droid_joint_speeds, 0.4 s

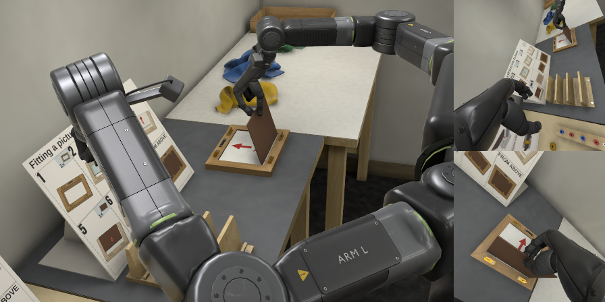R joints 88 56 -85 83 81 -75 19, 531 -349 129, -30 -6 -95, 94 13 -31, 0, tips 15 40 124, 24 53 125, 6 53 125, -10 43 56, -22 42 51. L joints 93 57 -60 89 101 -86 -14, 495 280 323, 0 0 -100, -66 75 0, 59, tips 15 -10 125, 24 -84 126, 7 -84 126, -10 -41 66, -21 -39 59. Torso joints 325. Base. Camera 39 802 754, 39 -77 -51, -90 -42 -6

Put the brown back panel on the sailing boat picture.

[0.00, 0.00, 0.00, 0.00, 0.00, 0.00, 0.00, 0.98, -0.003, -0.036, 0.010, 0.003, 0.019, 0.005, 0.001, 0.021, 0.008, 0.000, -0.005, 0.000, 0.000, 0.000, 0.000, 0.00, 0.00, 0.00, 0.00, 0.00, 0.00, 0.00, 0.38, 0.000, 0.000, 0.000, 0.000, 0.000, 0.000, 0.000, 0.000, 0.000, 0.000, 0.000, 0.000, 0.000, 0.000, 0.000, 0.000, 0.000, 0.000, 0.000]
